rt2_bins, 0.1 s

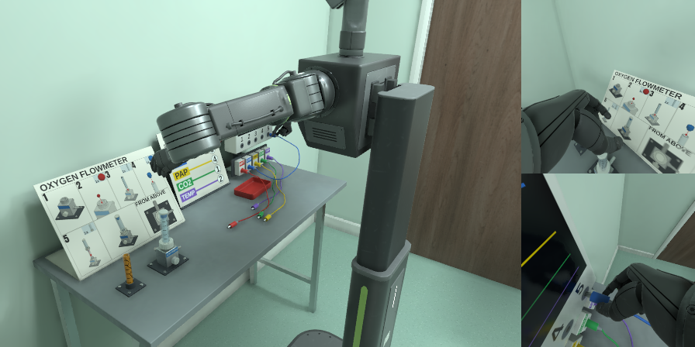R 625 -488 169, 52 38 -77, 4 -91 -42, 5, tips 14 27 105, 15 51 105, 5 38 53, -9 36 47, -18 35 43. L 435 330 311, 58 -27 -77, -42 -91 0, 21, tips 13 -16 104, 13 -63 106, 5 -36 62, -8 -34 55, -18 -33 50. Base. Camera -386 964 736, 55 -73 -40, -80 -61 1

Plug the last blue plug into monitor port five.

0 128 129 128 128 128 128 255 128 128 128 128 128 128 128 128 128 128 128 128 128 128 128 128 128 128 128 128 128 188 128 128 128 128 128 128 128 128 128 128 128 128 128 128 128 128 128 128
